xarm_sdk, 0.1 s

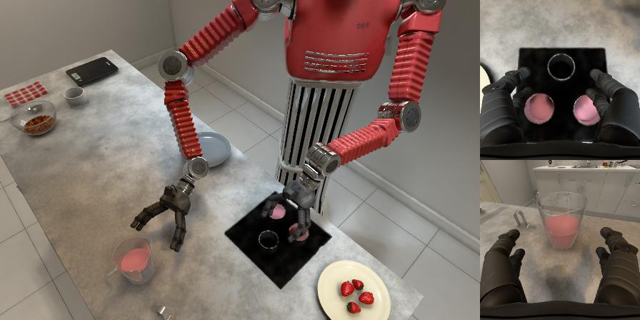R 611 -544 78, 85 -42 -31, -44 -90 0, 126, tips 18 -71 147, 18 71 147, -18 71 147, -18 -71 147. L 563 -174 90, 42 -43 -80, -72 -70 0, 93, tips 18 55 147, 18 -55 147, -18 -55 147, -18 55 147. Camera 1075 -281 936, -67 -2 -74, -4 100 1
right.set_servo_cartesian([610.7, -544.0, 77.6, -179.8, -71.8, -26.2])
right.set_gripper_position(850)
right.move_thumb(18.4, -71.1, 146.8)
right.move_index(18.4, 71.3, 146.5)
right.move_middle(-18.4, 71.2, 146.6)
right.move_ring(-18.4, -71.3, 146.6)
left.set_servo_cartesian([562.8, -174.2, 90.0, -180.0, -36.9, -46.0])
left.set_gripper_position(628)
left.move_thumb(18.4, 54.7, 146.7)
left.move_index(18.4, -54.5, 146.9)
left.move_middle(-18.4, -54.5, 146.9)
left.move_ring(-18.4, 54.5, 146.9)

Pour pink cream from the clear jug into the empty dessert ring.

right.set_servo_cartesian([618.2, -546.7, 72.4, -180.2, -73.5, -30.8])
right.set_gripper_position(846)
right.move_thumb(18.4, -71.0, 146.8)
right.move_index(18.4, 70.7, 146.2)
right.move_middle(-18.4, 70.7, 146.3)
right.move_ring(-18.4, -70.8, 146.3)
left.set_servo_cartesian([567.9, -183.1, 73.6, -180.2, -37.1, -45.9])
left.set_gripper_position(632)
left.move_thumb(18.4, 54.9, 146.7)
left.move_index(18.4, -54.8, 146.8)
left.move_middle(-18.4, -54.8, 146.8)
left.move_ring(-18.4, 54.8, 146.8)
